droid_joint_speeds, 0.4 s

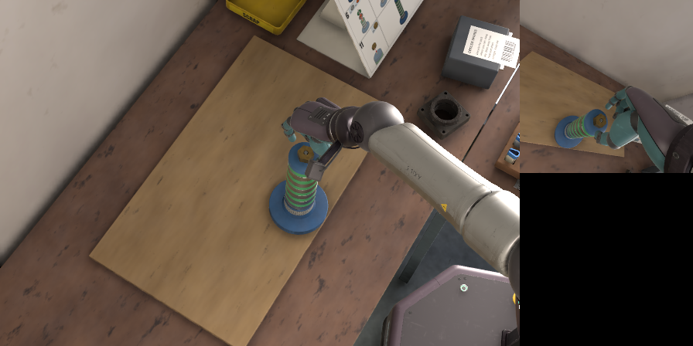R joints -46 45 -73 111 -113 -29 153, 544 -99 281, -1 0 -100, 84 -55 -1, 31, tips 15 16 124, 15 81 125, 6 43 73, -10 40 63, -22 40 56. Torso joints 785. Camera 515 514 1500, 7 -41 -91, -98 -20 1

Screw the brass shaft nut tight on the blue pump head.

[0.95, -0.36, 0.77, -0.13, 0.39, -0.58, -2.09, 0.69, 0.000, 0.000, 0.000, 0.000, -0.003, 0.000, 0.000, 0.000, 0.000, 0.000, 0.000, 0.006, 0.001, 0.000, 0.005, 0.000]
